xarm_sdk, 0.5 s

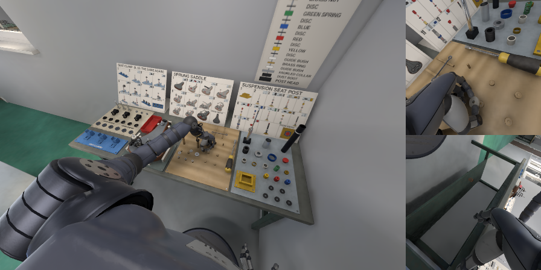R 229 -164 702, 95 -2 -30, -5 98 -22, 96, tips 15 -12 123, 21 106 124, 4 106 125, -13 107 122, -28 104 102. L 521 252 796, -29 -18 -94, -91 37 20, 8, tips 18 -29 107, 18 -62 108, 6 -43 67, -9 -41 60, -21 -40 55. Head 32 49. Camera 117 41 1448, 56 35 -75, 52 -85 0
right.set_servo_cartesian([229.3, -163.6, 702.3, -143.9, 68.4, -143.1])
right.set_gripper_position(850)
right.move_thumb(15.0, -12.1, 123.1)
right.move_index(21.1, 105.7, 124.2)
right.move_middle(4.0, 106.3, 125.3)
right.move_ring(-12.5, 106.7, 121.6)
right.move_little(-28.1, 104.4, 102.2)
left.set_servo_cartesian([520.6, 252.0, 795.9, 167.8, -15.6, -109.1])
left.set_gripper_position(73)
left.move_thumb(17.6, -29.4, 107.3)
left.move_index(18.0, -62.1, 108.5)
left.move_middle(6.3, -43.2, 67.4)
left.move_ring(-9.5, -40.6, 60.2)
left.move_little(-21.3, -39.6, 54.5)
head.move(31.6, 48.7)

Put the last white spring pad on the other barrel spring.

right.set_servo_cartesian([229.4, -163.6, 702.2, -143.9, 68.4, -143.1])
right.move_thumb(14.9, -12.0, 123.1)
right.move_ring(-12.6, 106.7, 121.6)
left.set_servo_cartesian([508.2, 269.7, 857.9, 169.5, -13.5, -109.5])
left.set_gripper_position(0)
left.move_thumb(18.2, -38.9, 102.3)
left.move_index(19.8, -52.1, 102.4)
left.move_middle(6.3, -44.3, 65.0)
left.move_ring(-10.3, -42.3, 57.0)
left.move_little(-21.4, -41.3, 51.4)
